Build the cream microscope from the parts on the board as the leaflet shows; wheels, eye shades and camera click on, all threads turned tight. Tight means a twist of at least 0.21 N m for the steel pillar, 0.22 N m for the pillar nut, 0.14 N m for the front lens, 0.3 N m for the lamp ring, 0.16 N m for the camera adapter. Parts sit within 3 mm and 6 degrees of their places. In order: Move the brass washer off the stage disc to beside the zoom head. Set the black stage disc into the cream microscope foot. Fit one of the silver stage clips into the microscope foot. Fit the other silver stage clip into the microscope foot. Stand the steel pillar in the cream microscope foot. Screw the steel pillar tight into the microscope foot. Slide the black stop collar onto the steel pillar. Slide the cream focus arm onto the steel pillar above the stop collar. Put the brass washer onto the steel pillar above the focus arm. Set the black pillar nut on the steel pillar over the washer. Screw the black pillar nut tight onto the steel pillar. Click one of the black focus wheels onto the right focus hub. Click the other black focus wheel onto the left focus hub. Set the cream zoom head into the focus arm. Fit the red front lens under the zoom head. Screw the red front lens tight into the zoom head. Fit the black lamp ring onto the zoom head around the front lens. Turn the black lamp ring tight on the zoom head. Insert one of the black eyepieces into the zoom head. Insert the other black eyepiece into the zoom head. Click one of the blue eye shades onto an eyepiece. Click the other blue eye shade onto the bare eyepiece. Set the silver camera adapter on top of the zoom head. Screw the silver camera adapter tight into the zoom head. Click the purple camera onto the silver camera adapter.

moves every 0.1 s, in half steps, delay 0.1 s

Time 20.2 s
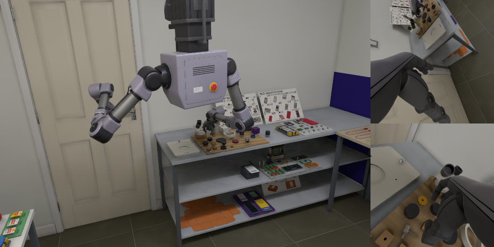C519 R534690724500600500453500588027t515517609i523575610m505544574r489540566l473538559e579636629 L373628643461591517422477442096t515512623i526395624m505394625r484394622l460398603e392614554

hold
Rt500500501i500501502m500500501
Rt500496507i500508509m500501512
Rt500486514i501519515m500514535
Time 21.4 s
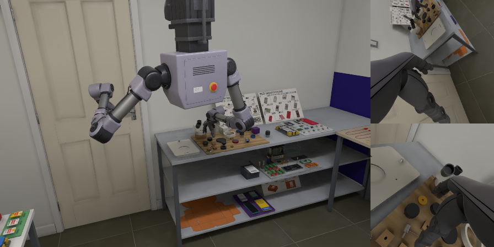C519 R534690724500600500453500588096t515488623i526605624m505605625r489540566l473538559e580636630 L373628643461591517422477442096t515512623i526395624m505394625r484394622l460398603e392614554

R531510529
R553518551
R572528570
R583530576
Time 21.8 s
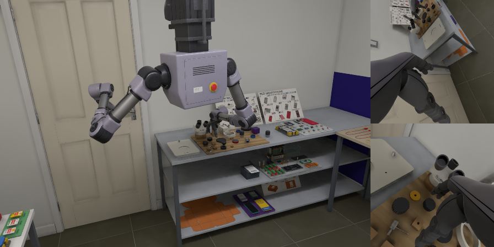C519 R545694735500600500453500588096t515491624i526602625m505602625r489540566l473538559e586633640 L373628643461591517422477442096t515512623i526395624m505394625r484394622l460398603e392614554

R576528570
R557522552
R536514534502502498500
R518506514
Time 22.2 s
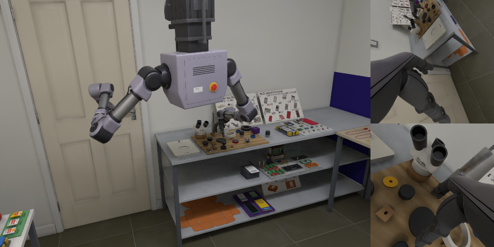C519 R557699747500600500453500588096t515491624i526602625m505602625r489540566l473538559e589629650 L373628643461591517422477442096t515512623i526395624m505394625r484394622l460398603e392614554

hold
hold
hold
hold
R500504500
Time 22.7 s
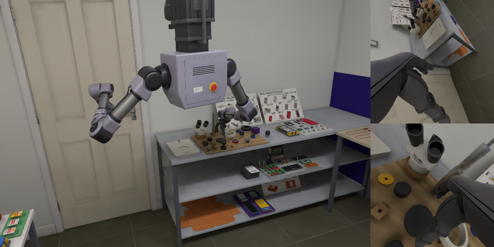C519 R558699747500600500454500589096t515491624i526602625m505602625r489540566l473538559e589629650 L373628643461591517422477442096t515512623i526395624m505394625r484394622l460398603e392614554

R500516498
R503528495
R503538495
R502540498
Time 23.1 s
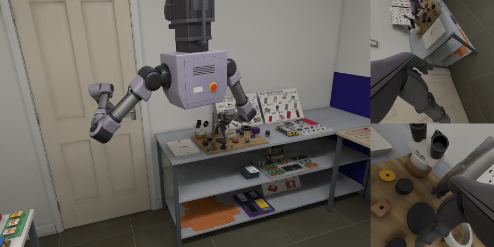C519 R559705746500600500454500589096t515491624i526602625m505602625r489540566l473538559e586630650 L373628643461591516422477442096t515512623i526395624m505394625r484394622l460398603e392614554

R498536500
R500526500
R500516498
hold
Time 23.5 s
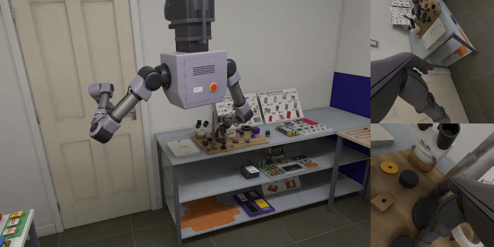C519 R558711746500600500454500589096t515491624i526602625m505602625r489540566l473538559e582631651 L373628643461591517422477442096t515512623i526395624m505394625r484394622l460398603e392614554

R500500500
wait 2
R500502500
R502504502500498500500
R500504502
R500504500
